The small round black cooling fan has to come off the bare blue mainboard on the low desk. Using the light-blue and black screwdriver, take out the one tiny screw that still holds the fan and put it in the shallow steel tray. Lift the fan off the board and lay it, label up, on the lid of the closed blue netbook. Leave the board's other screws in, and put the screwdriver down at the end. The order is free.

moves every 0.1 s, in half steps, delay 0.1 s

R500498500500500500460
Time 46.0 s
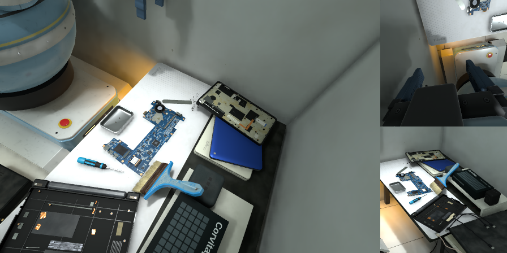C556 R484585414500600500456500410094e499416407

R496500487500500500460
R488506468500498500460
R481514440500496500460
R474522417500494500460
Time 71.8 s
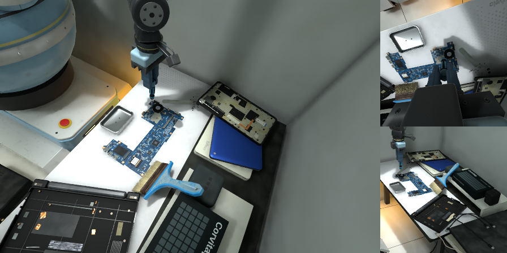C556 R489615363503600497561500579017e513449381

R504496503500618500500e484490432
R505496502502616499500
R505496502502616499500
R506498499500618500500
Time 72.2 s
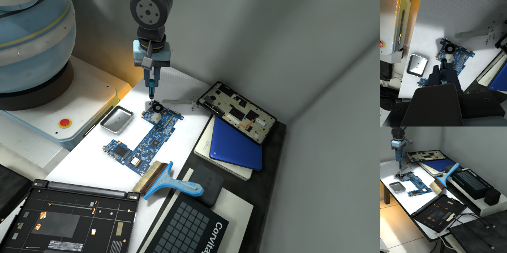C556 R490615364500600496600500505017e510447368

R506498499500618500500
R505498497500616500500
R504496496500616500500
R502496495500618500500e474502430
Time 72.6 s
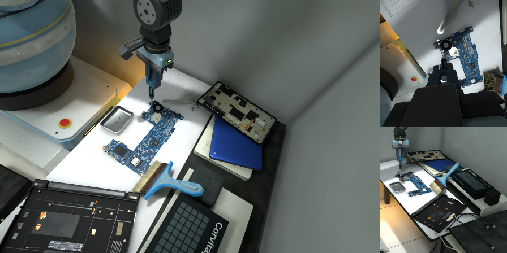C556 R492615364497600497561500420017e506446355

R501498493500618500500e469506419
R499498494502618499500
R499498494502616499500
R496496493500616500500
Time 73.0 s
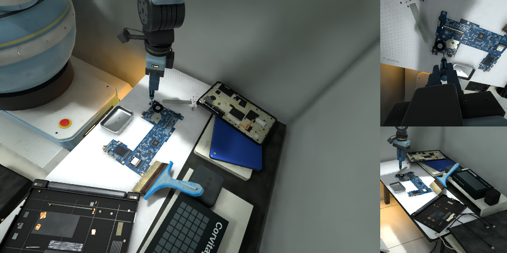C556 R492615363496600501489500401017e501447342

R496496496500616500500e438528393
R494498496500612500500e426538383
R496498496500604500500e421546387
R496498497500590500500
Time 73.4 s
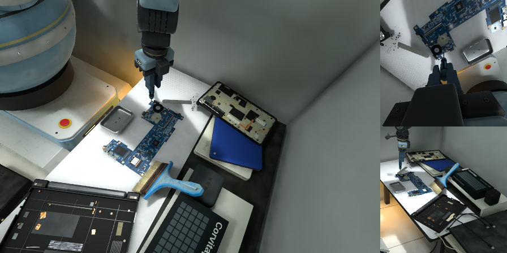C556 R491615361497600503413499451017e484455315

R497500499501574497500
R497500499501544497500
R497498499500516500500
hold
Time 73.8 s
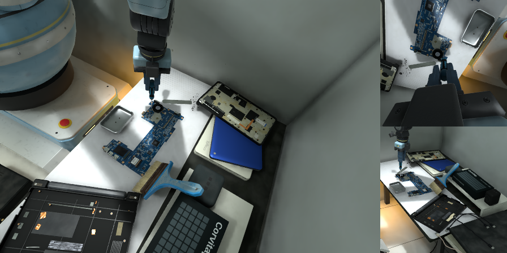C556 R491615361500600505400500493017e476460304

hold
R498500501
R498504501497500499500
R497504499
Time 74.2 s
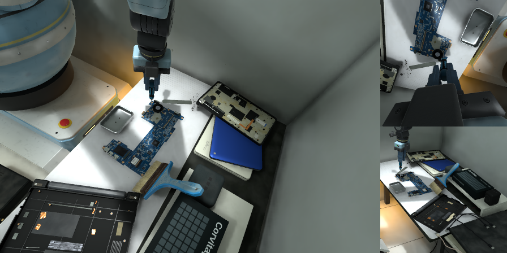C556 R490616361499600504400500493017e476460305

R500502500
R500502500
R500502500500498500500
R500502500500488500500
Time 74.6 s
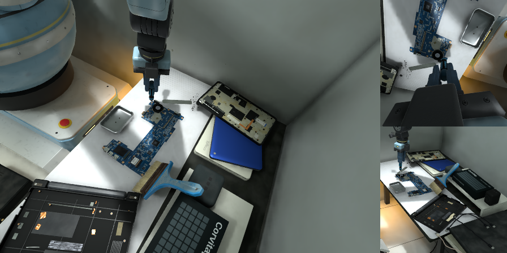C556 R490617361500600503400500493017e477462304

R500502500500478500500
R500502500500470500500e522492522
R501502502500464500500e525490528
R503502501500456500500e532486538
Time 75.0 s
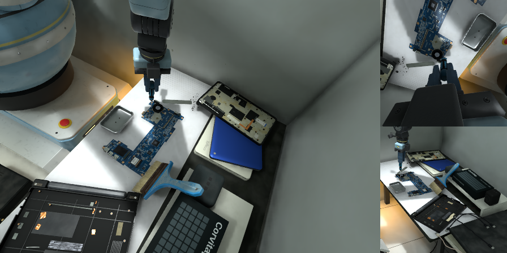C556 R491617361499600504403500477017e480459309

R503502501500452500500
R503502501500450500500
R502502504499446498500
R502502504497444499500
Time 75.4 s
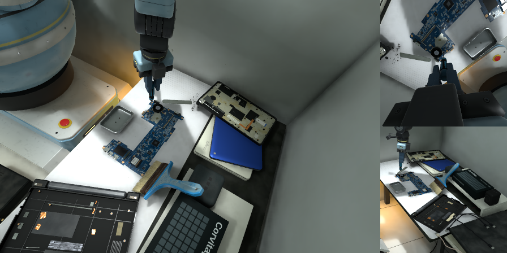C556 R491617361498600504414500449017e486455317

R502502504500442500500e535490552
R504502503500440500500
R502502504499438498500
R502502504499436498500
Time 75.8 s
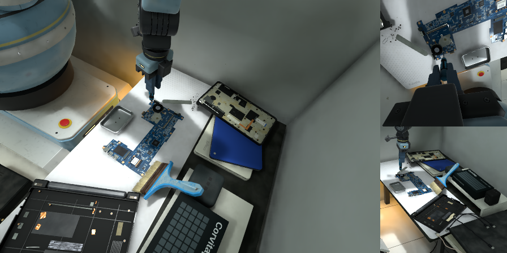C556 R492617361497600502446500416017e496450332

R502502504499434498500
R502502504500430500500
R500502504499426498500
R500502504499424498500
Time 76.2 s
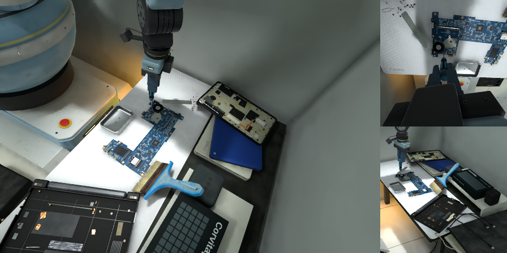C556 R492617362496600501485500401017e501449341

R500502504499424498500e518504536
R500502504500424500500
R498502505502426499500
R498502505499436498500
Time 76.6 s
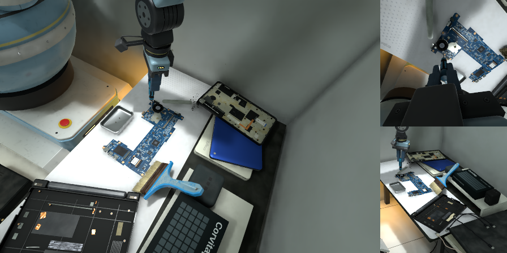C556 R492617363496600499539500408017e505448350

R498502505499450498500
R499502503502472499500
R500502500502490499500
hold
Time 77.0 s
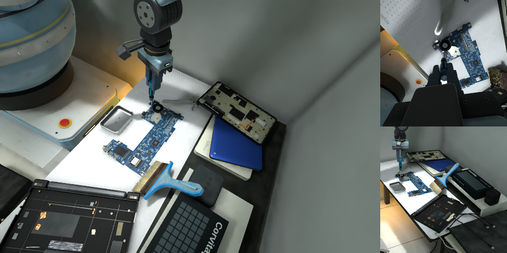C556 R491617363497600497568500427017e507448356

R501502502
R501502502500496500500
R499502503500486500500
R499502503500472500500
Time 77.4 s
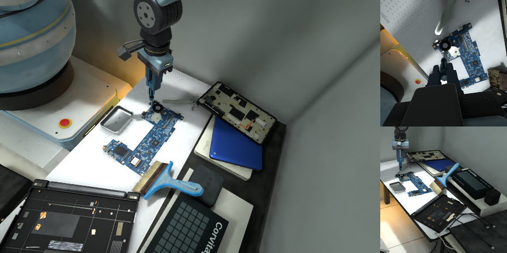C556 R491617363497600497570500428017e507448357

R496502502500456500500
R496502502500444500500
R496502502500434500500
R496502502498424501500e512508537
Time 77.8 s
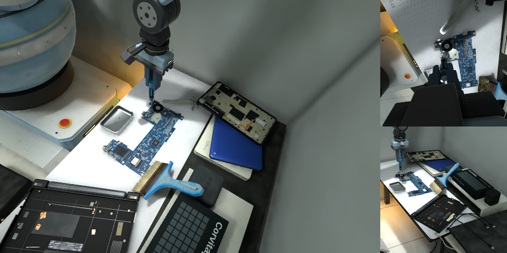C556 R491617364498600496590500456017e509448363

R496502502500420500500e511510535
R496502500500418500500e512510538
R496502500499418498500
R496502500499418498500
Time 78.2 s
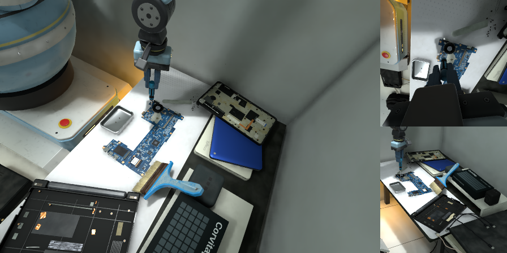C556 R490617364500600496600501505017e511448369

R495502498500418500500
R496502497500420500500
R496502497499424498500
R497502499497430499500e512516546
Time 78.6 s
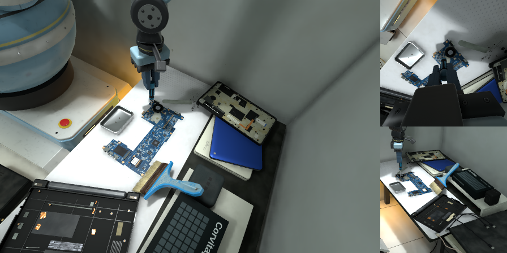C556 R489617364503600497577500564017e513451379

R499502498498436501500e509516540
R498502496500442500500
R498502496499450498500
R499502498499460498500
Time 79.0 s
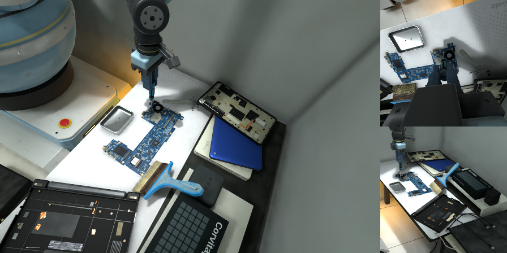C556 R489617363504600498545500589017e514452384

R500502500500476500500
R500502500
hold
hold
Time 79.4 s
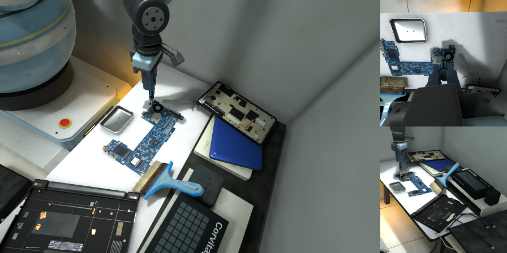C556 R489617363504600499528500596017e515453388

R500496500
R500490500500506500500
R499490503500546500500
R500492504500590500500
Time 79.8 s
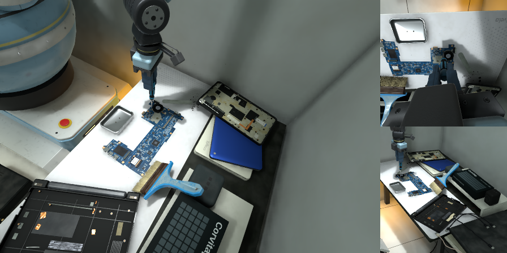C556 R489616363504600499533500594017e515452388

R503494505500612500500e486478431
R504494504500616500500e485482429
R506496504500616500500
R505496502500614500500
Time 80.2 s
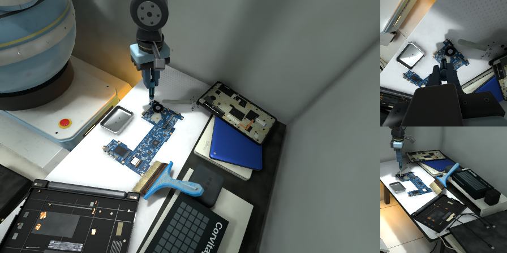C556 R490615364502600496591500541017e512448376

R505496502500614500500
R506498499502616499500
R505498497502616499500
R504496496500614500500e480498438
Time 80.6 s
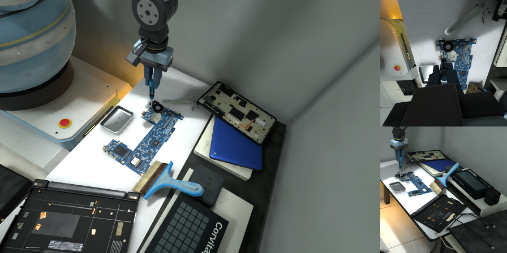C556 R491615364499600496591500458017e509447364

R503496496500614500500
R502498495500616500500
R502498495500616500500
R502498495502614499500
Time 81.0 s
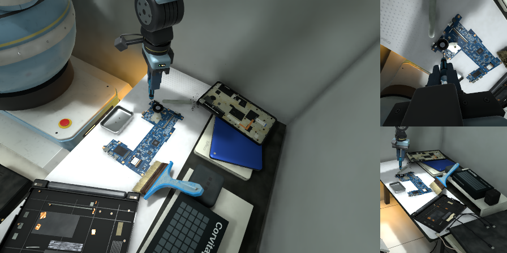C556 R492615363496600499529500404017e505446352

R499496494502614499500e460510411
R496496493500616500500e451516402
R496496496500616500500e442524393
R495498494500614500500e431534385
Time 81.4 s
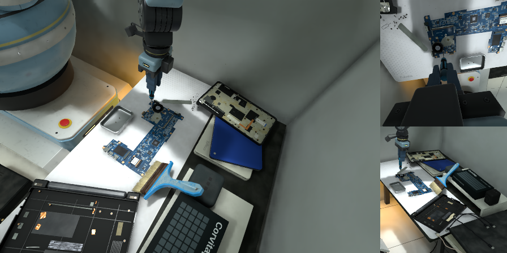C556 R492615362497600502438500421017e494449329

R494498496502608499500
R495498498502600499500
R495500498500586500500
R496500500500570500500e441546431
